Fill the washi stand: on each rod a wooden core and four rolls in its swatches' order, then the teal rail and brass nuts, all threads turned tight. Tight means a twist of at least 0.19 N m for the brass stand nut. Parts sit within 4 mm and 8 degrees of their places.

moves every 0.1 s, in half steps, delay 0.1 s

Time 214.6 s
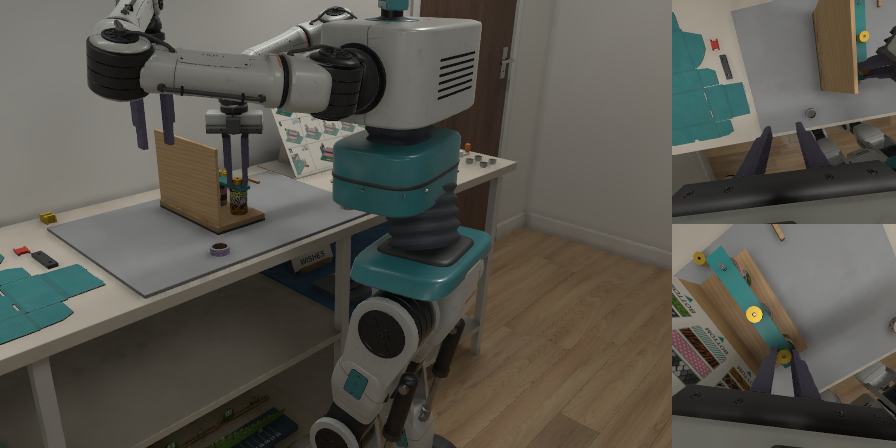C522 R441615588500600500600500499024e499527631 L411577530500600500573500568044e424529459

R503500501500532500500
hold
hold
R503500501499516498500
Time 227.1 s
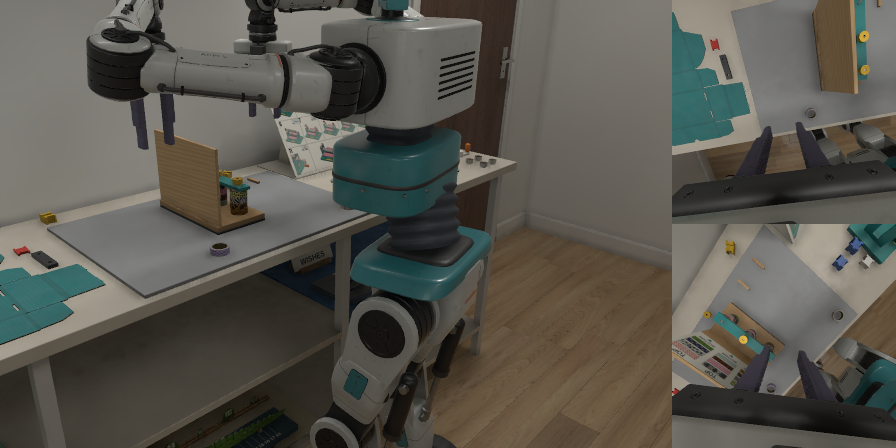C522 R457577602500600500598500478050e519508643 L412577530500600500573500569044e424529459

B500500524
B500500537
R498500497 L499500496 B500500548
B500500557
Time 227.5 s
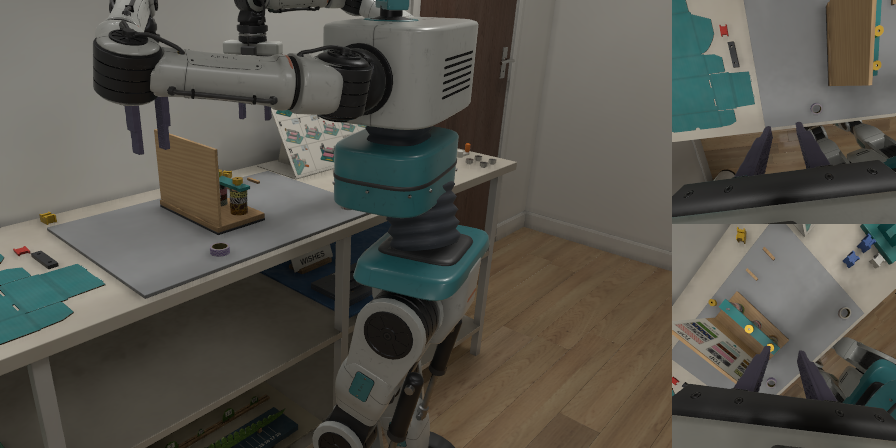C522 R450577595500600500599500487050e511508642 L412577519500600499567500575044e429529451

B500500564
B500500570
B500500573
B500500574
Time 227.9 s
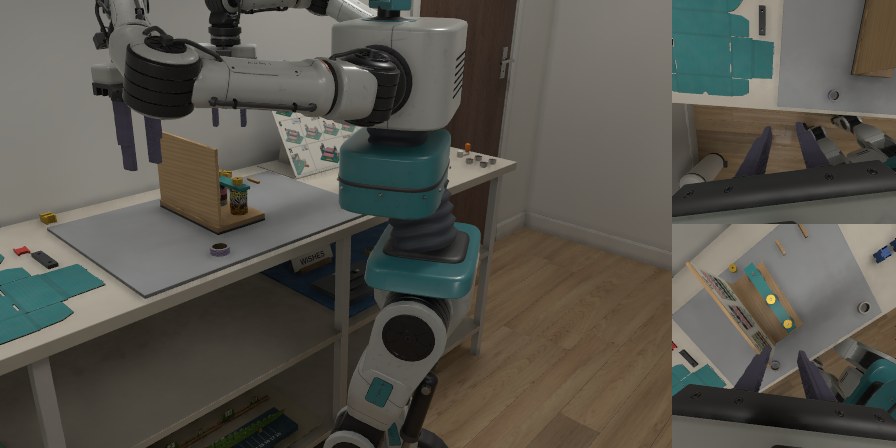C522 R438577575500600500600500507050e489508634 L416577493500600500550500587044e446529431

B500500573
B500500569
B500500563
B500500555
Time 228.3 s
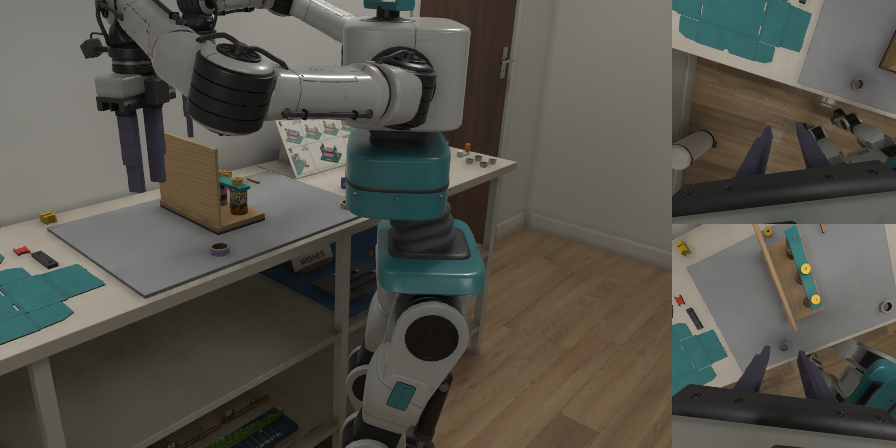C522 R430577551500600500596500529050e467508620 L427577466500600500530500596044e470529412

B500500546
B500500535
B500500522
R499500503 L499500503 B500500510
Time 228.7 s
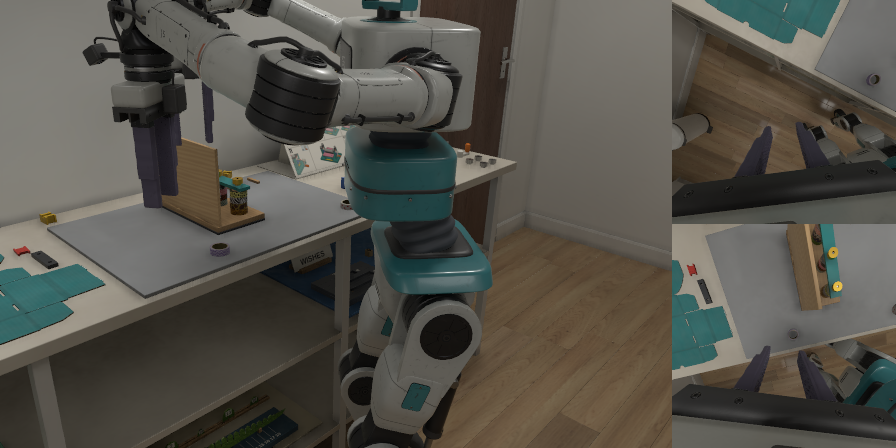C522 R428577537500600501591500541050e454508608 L436577452500600500517500599044e488529403

L498500504
hold
hold
hold
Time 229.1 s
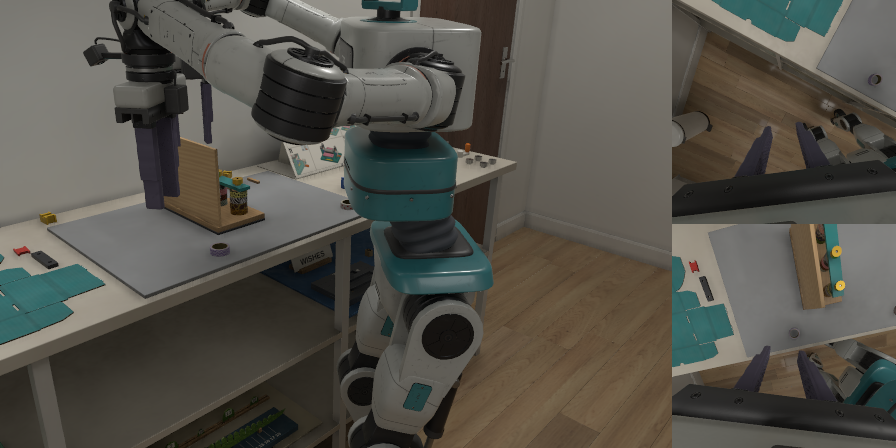C522 R428577536500600500591500542050e453508607 L436577452500600500516500599044e489529403

R495500511500504500494
R489500527497510499500
R478502549496520498500
R470502569494528499500
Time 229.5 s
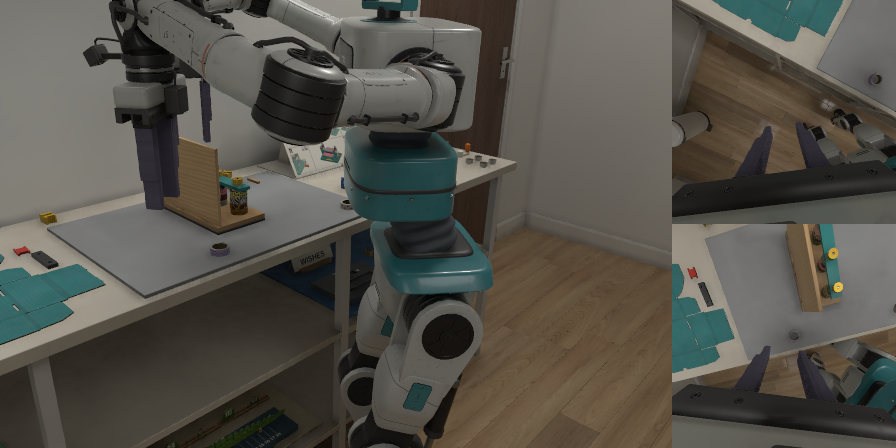C522 R426577540500600499593500537049e453508610 L436577452500600500516500599044e489529403

R463502581493532497500
R461502588493534497500
R458504592493534500500
R458502592493534500500
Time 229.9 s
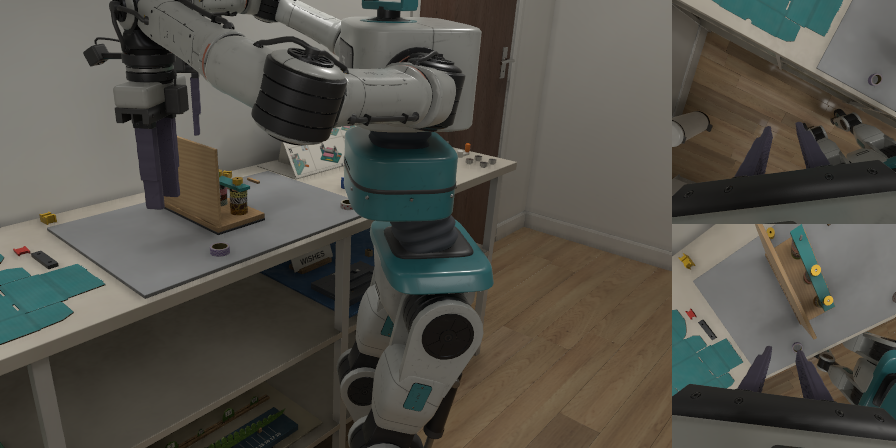C522 R418578558501600493599500512044e458512623 L436577452500600500516500599044e489529403

R458502592493536500500
R457502590493536500500
R457502590494536502500
R457502590494536502500e526510531
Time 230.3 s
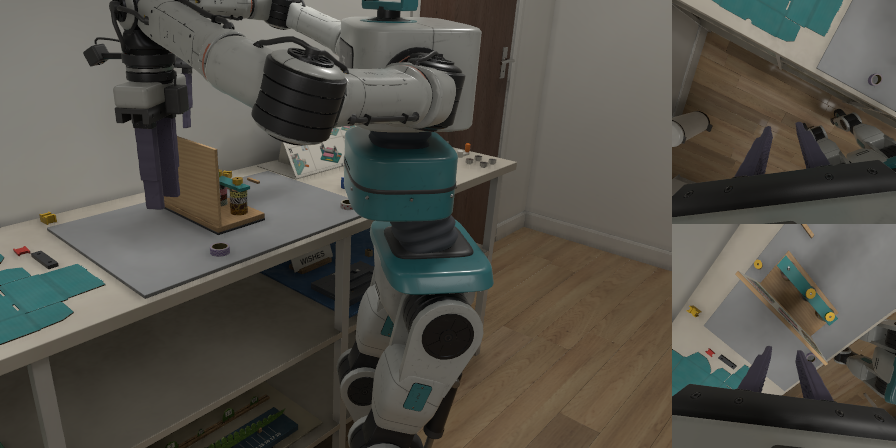C522 R408578578499599487599499485044e465516635 L436577452500600500516500599044e489529403

R457502590494536502500e525508526
R457500590493534505500e521510524
R457502593493534505500
R457506593495536503500
